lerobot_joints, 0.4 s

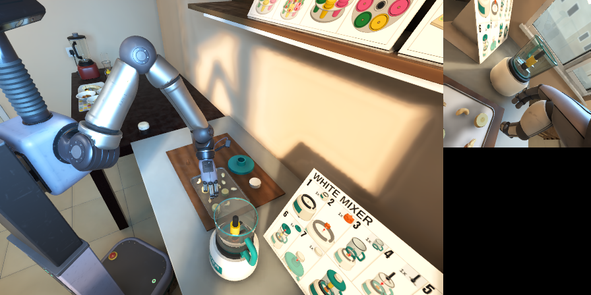R joints 146 10 -37 124 144 41 -42, 250 -420 134, 0 0 -100, -82 -58 0, 37, tips 13 14 104, 20 64 105, 6 64 106, -8 34 55. Torso joints 756. Base. Camera -191 -677 726, 70 35 -62, 44 -90 -1
{"j1.pos": 146.0, "j2.pos": 9.7, "j3.pos": -36.8, "j4.pos": 123.9, "j5.pos": 144.4, "j6.pos": 40.8, "j7.pos": -41.6, "grip.pos": 46, "thumb_x.pos": 13.0, "thumb_y.pos": 14.4, "thumb_z.pos": 104.5, "index_x.pos": 19.5, "index_y.pos": 63.9, "index_z.pos": 105.1, "middle_x.pos": 5.6, "middle_y.pos": 64.0, "middle_z.pos": 105.5, "ring_x.pos": -8.3, "ring_y.pos": 33.9, "ring_z.pos": 55.3, "t1.pos": 755.6, "forward.pos": 0.0, "left.pos": 0.0, "turn_left.pos": 0.0}

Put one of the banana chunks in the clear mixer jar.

{"j1.pos": 133.8, "j2.pos": 13.3, "j3.pos": -32.2, "j4.pos": 122.1, "j5.pos": 137.4, "j6.pos": 31.3, "j7.pos": -31.5, "grip.pos": 46, "thumb_x.pos": 13.1, "thumb_y.pos": 13.6, "thumb_z.pos": 104.5, "index_x.pos": 19.5, "index_y.pos": 63.8, "index_z.pos": 105.2, "middle_x.pos": 5.7, "middle_y.pos": 64.0, "middle_z.pos": 105.5, "ring_x.pos": -8.4, "ring_y.pos": 34.0, "ring_z.pos": 54.6, "t1.pos": 754.5, "forward.pos": 0.0, "left.pos": 0.0, "turn_left.pos": 0.0}
